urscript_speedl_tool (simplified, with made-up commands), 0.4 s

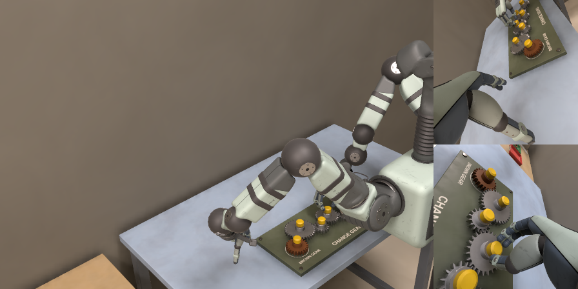R 299 1137 1441, 4 100 2, -99 4 -16, 23, tips 12 20 104, 20 55 105, 5 56 105, -9 37 47. L 4 1070 1176, 1 100 0, -36 1 -93, 81, tips 12 10 103, 20 -89 104, 5 -89 105, -8 -34 55. Base. Camera 1209, -3 52 85, 100 6 0

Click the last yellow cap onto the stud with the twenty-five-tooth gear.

right: speedl(in_tool([-0.118, -0.020, -0.075, -0.02, 0.02, 0.39]), a=5)
right: rq_move(92)
right: set_thumb([0.000, -0.028, 0.000])
right: set_index([0.000, 0.035, -0.001])
right: set_middle([0.000, 0.035, -0.001])
right: set_ring([0.000, -0.006, 0.016])
left: speedl(in_tool([0.000, 0.000, 0.000, 0.00, 0.00, 0.00]), a=5)
left: rq_move(0)
left: set_thumb([0.000, 0.000, 0.000])
left: set_index([0.000, 0.000, 0.000])
left: set_middle([0.000, 0.000, 0.000])
left: set_ring([0.000, 0.000, 0.000])
set_base([0.000, 0.000, 0.000])
